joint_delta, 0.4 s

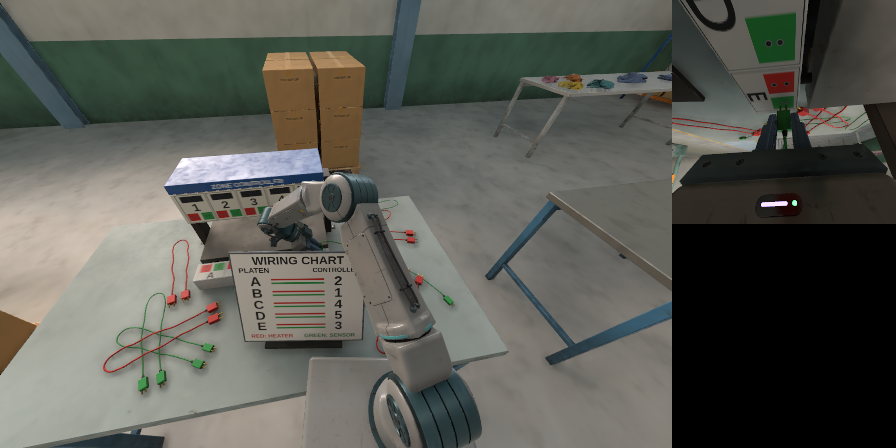R joints -19 57 30 84 121 -82 153, 550 225 96, 12 -64 -76, 98 18 0, 19. Torso joints 601. Base. Camera 5 151 765, 71 1 -70, 1 -100 0

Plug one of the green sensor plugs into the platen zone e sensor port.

R497511495496496505504481
